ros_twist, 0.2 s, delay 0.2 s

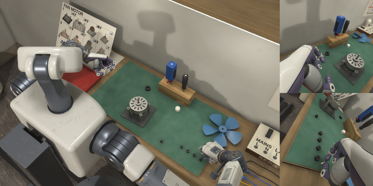R 419 -407 832, 12 11 -99, 26 96 14, 0, tips 17 36 106, 19 55 107, 7 44 65, -10 42 58, -22 41 52. L 453 209 982, -24 -66 -71, -94 34 0, 22, tips 16 -21 106, 17 -72 108, 7 -43 74, -10 -40 66, -21 -39 60. Base. Camera -198 -523 2085, 47 38 -80, 60 -80 -2

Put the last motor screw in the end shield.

right_twist: {linear: {x: 0.000, y: 0.002, z: 0.019}, angular: {x: 0.00, y: 0.00, z: 0.00}}
right_gripper: {position: 0.000}
right_thumb: {thumb_x: 0.000, thumb_y: 0.000, thumb_z: 0.000}
right_index: {index_x: 0.000, index_y: 0.000, index_z: 0.000}
right_middle: {middle_x: 0.000, middle_y: 0.000, middle_z: 0.000}
right_ring: {ring_x: 0.000, ring_y: 0.000, ring_z: 0.000}
right_little: {little_x: 0.000, little_y: 0.000, little_z: 0.000}
left_twist: {linear: {x: 0.000, y: 0.000, z: 0.000}, angular: {x: 0.00, y: 0.00, z: 0.00}}
left_gripper: {position: 0.022}
left_thumb: {thumb_x: 0.000, thumb_y: 0.000, thumb_z: 0.000}
left_index: {index_x: 0.000, index_y: 0.000, index_z: 0.000}
left_middle: {middle_x: 0.000, middle_y: 0.000, middle_z: 0.000}
left_ring: {ring_x: 0.000, ring_y: 0.000, ring_z: 0.000}
left_little: {little_x: 0.000, little_y: 0.000, little_z: 0.000}
cmd_vel: {linear: {x: 0.000, y: 0.000}, angular: {z: 0.00}}
